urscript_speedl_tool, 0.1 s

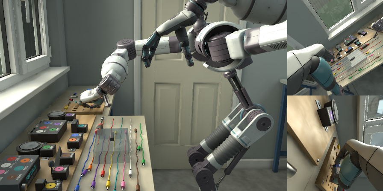R -296 449 1494, -6 68 73, -100 -8 -1, 4, tips 25 40 134, 27 73 136, 9 55 84. L 85 118 921, 0 100 0, 100 0 -1, 119, tips 22 14 152, 30 -130 154, 6 -130 154. Base. Camera 487, 0 25 97, 100 0 0

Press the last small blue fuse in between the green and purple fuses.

speedl(in_tool([0.011, -0.003, 0.018, 0.00, 0.00, 0.00]), a=5) # right
rq_move(255) # right
set_thumb([0.000, 0.000, 0.000]) # right
set_index([0.000, 0.000, 0.000]) # right
set_middle([0.000, 0.000, 0.000]) # right
speedl(in_tool([0.000, 0.000, 0.000, 0.00, 0.00, 0.00]), a=5) # left
rq_move(0) # left
set_thumb([0.000, 0.000, 0.000]) # left
set_index([0.000, 0.000, 0.000]) # left
set_middle([0.000, 0.000, 0.000]) # left
set_base([0.000, 0.000, 0.00])
